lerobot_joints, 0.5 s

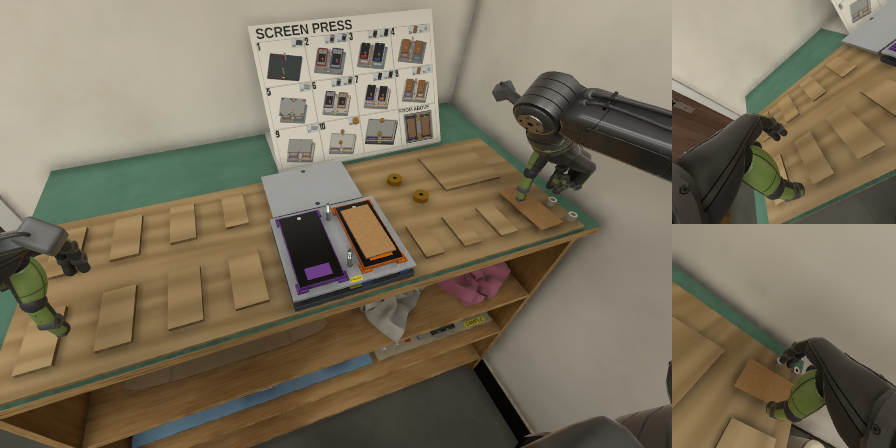R joints 96 77 -97 97 56 -101 107, 429 -548 60, 0 -1 -100, 0 -100 1, 62, tips 15 9 125, 24 85 125, 7 86 126, -10 40 66, -22 39 59. L joints 103 65 -94 133 65 -79 71, 420 221 105, 0 0 -100, -100 0 0, 76, tips 15 -1 124, 24 -92 125, 7 -92 125, -10 -40 66, -22 -39 59. Torso joints 296. Base. Head -19 46. Camera 98 -27 466, 66 -22 -72, -32 -95 0
{"right_j1.pos": 95.7, "right_j2.pos": 76.8, "right_j3.pos": -96.5, "right_j4.pos": 97.0, "right_j5.pos": 55.7, "right_j6.pos": -101.2, "right_j7.pos": 106.7, "right_grip.pos": 64, "right_thumb_x.pos": 14.5, "right_thumb_y.pos": 8.6, "right_thumb_z.pos": 124.7, "right_index_x.pos": 23.6, "right_index_y.pos": 84.8, "right_index_z.pos": 125.4, "right_middle_x.pos": 6.7, "right_middle_y.pos": 85.7, "right_middle_z.pos": 125.6, "right_ring_x.pos": -10.1, "right_ring_y.pos": 40.1, "right_ring_z.pos": 65.8, "right_little_x.pos": -21.6, "right_little_y.pos": 38.6, "right_little_z.pos": 59.4, "left_j1.pos": 103.0, "left_j2.pos": 65.4, "left_j3.pos": -93.6, "left_j4.pos": 133.4, "left_j5.pos": 64.7, "left_j6.pos": -79.0, "left_j7.pos": 70.9, "left_grip.pos": 80, "left_thumb_x.pos": 15.2, "left_thumb_y.pos": -1.0, "left_thumb_z.pos": 124.4, "left_index_x.pos": 23.9, "left_index_y.pos": -92.3, "left_index_z.pos": 125.4, "left_middle_x.pos": 6.5, "left_middle_y.pos": -92.4, "left_middle_z.pos": 125.5, "left_ring_x.pos": -9.8, "left_ring_y.pos": -40.0, "left_ring_z.pos": 65.8, "left_little_x.pos": -21.5, "left_little_y.pos": -39.3, "left_little_z.pos": 59.3, "t1.pos": 295.8, "forward.pos": 0.0, "left.pos": 0.0, "turn_left.pos": 0.0, "pan.pos": -18.9, "tilt.pos": 45.9}

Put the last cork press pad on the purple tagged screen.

{"right_j1.pos": 93.7, "right_j2.pos": 76.9, "right_j3.pos": -97.1, "right_j4.pos": 97.0, "right_j5.pos": 54.9, "right_j6.pos": -99.0, "right_j7.pos": 108.4, "right_grip.pos": 64, "right_thumb_x.pos": 14.6, "right_thumb_y.pos": 8.3, "right_thumb_z.pos": 124.6, "right_index_x.pos": 23.6, "right_index_y.pos": 84.6, "right_index_z.pos": 125.4, "right_middle_x.pos": 6.6, "right_middle_y.pos": 85.9, "right_middle_z.pos": 125.7, "right_ring_x.pos": -10.1, "right_ring_y.pos": 40.0, "right_ring_z.pos": 65.8, "right_little_x.pos": -21.3, "right_little_y.pos": 38.6, "right_little_z.pos": 59.4, "left_j1.pos": 103.0, "left_j2.pos": 65.4, "left_j3.pos": -93.6, "left_j4.pos": 133.4, "left_j5.pos": 64.7, "left_j6.pos": -79.0, "left_j7.pos": 70.8, "left_grip.pos": 79, "left_thumb_x.pos": 15.3, "left_thumb_y.pos": -1.0, "left_thumb_z.pos": 124.4, "left_index_x.pos": 23.9, "left_index_y.pos": -92.2, "left_index_z.pos": 125.4, "left_middle_x.pos": 6.6, "left_middle_y.pos": -92.2, "left_middle_z.pos": 125.4, "left_ring_x.pos": -9.8, "left_ring_y.pos": -40.1, "left_ring_z.pos": 65.4, "left_little_x.pos": -21.4, "left_little_y.pos": -39.2, "left_little_z.pos": 59.3, "t1.pos": 295.9, "forward.pos": 0.0, "left.pos": -0.1, "turn_left.pos": 0.0, "pan.pos": -18.9, "tilt.pos": 45.9}
